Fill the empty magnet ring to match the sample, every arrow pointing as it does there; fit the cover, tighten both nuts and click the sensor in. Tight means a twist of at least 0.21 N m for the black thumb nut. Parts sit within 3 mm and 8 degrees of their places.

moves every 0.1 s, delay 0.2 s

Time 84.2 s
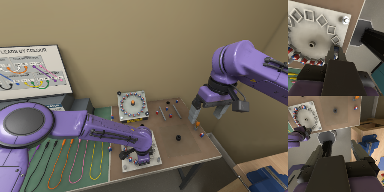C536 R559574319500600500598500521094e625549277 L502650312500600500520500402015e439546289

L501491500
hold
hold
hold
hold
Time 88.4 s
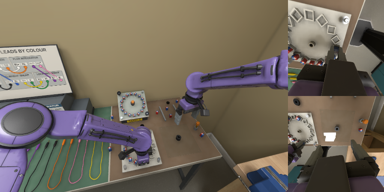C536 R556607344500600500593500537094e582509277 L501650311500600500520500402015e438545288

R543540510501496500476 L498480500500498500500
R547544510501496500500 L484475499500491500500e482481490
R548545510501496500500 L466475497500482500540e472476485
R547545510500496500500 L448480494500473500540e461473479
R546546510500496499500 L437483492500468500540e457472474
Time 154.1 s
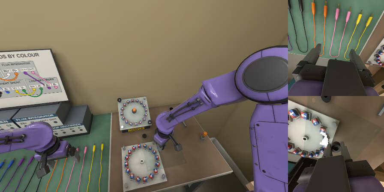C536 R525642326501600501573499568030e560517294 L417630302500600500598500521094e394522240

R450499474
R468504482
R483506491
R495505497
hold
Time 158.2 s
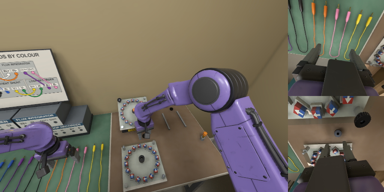C536 R504646346500600499595500531044e544531303 L417630302500600500598500521094e393522240

hold
hold
hold
R499505500
R499511500
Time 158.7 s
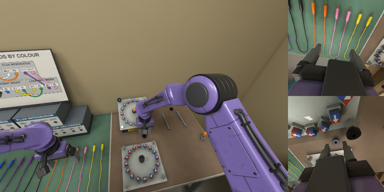C536 R504648352500600500598500520044e543534305 L417630302500600500598500521094e393522240

R500516499
R500517499
R500517500
R500516500
R500512500
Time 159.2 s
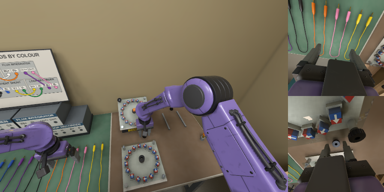C536 R504652351500600500598500520044e541537306 L417630302500600500598500521094e394522240

R500507500500500500460
R500502500500500500460
R501500500500500500471
hold
R501499500
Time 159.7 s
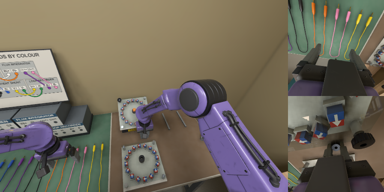C536 R504656351500600500598500520027e540540307 L417630302500600500598500521094e394522240

R500493500
R498485498500499500500
R491478494500490500500
R483474487500480500500e504485493
R472475480500470500500e501487492
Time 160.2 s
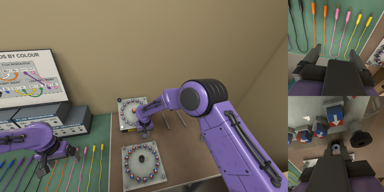C536 R504654351500600500598500521027e541538306 L417630302500600500598500521094e394522240

R465478474500465500500e497490492
R460482471500462500500e493493492
R458484470500460500500e491496493
R457486469500460500500e489499495
R458488469500461500500
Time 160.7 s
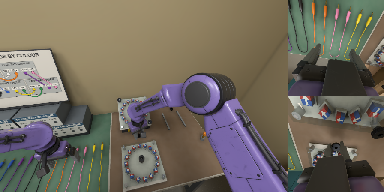C536 R494645344500600500583500556027e540533303 L417629302500600500598500521094e393522240

R463491473500463500500
R469496478500467500500
R480503486500478500500
R490508492499488500500
hold
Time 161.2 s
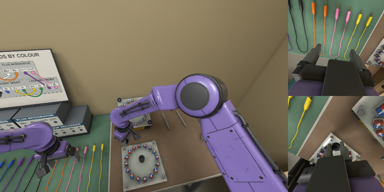C536 R478640332500600500542499591027e536533301 L417629302500600500598500521094e394522240

R500504500
hold
hold
hold
R500501500
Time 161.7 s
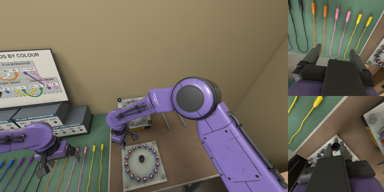C536 R475642330500600500532500595027e534535302 L417629302500600500598500521094e393522240

R500503500
R500505500
R500506500
R500506500501500500500
R500505500
R500505500
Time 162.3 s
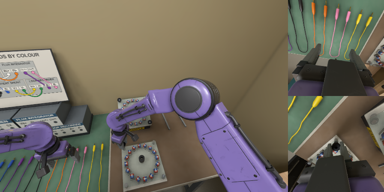C536 R475644330500600500532500595027e534536302 L417629302500600500598500521094e394522240

R500505500
hold
hold
hold
R499501500500512500500
R499501500500524500500
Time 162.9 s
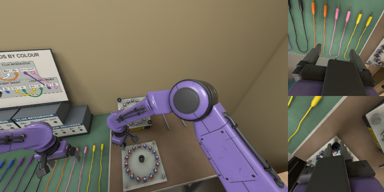C536 R475646330500600500532500595027e533537302 L417629302500600500598500521094e393522240

R499501500500535500500
R499501500500532500500e496498496
R499501500500504500500e508504507
R500501500500469500512e518510516
R500501500500442500500
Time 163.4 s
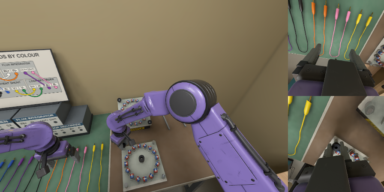C536 R475646330500600500559500581027e530536300 L417629302500600500598500521094e393522240

R500501500500430500500
R500500500500427500500
R500499500500426500500e522520518
R500500500500426500500
R500500500500426500500
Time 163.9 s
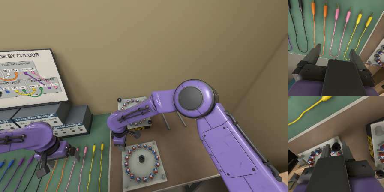C536 R475646330500600500496500600039e538541306 L417630302500600500598500521094e394522240

R500500500500427500500
R500500500500427500500e518523513
R500500500500427500500
R501500500500426500500
R501500501500426501500
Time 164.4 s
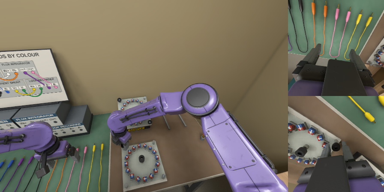C536 R475646330500600500412500547039e546549313 L417629302500600500598500521094e394522240

R500500500500426501500e513523508
R500500500500426501500
R500500500500434500500
R500500500500473500500e504509502
R500500500500518500461
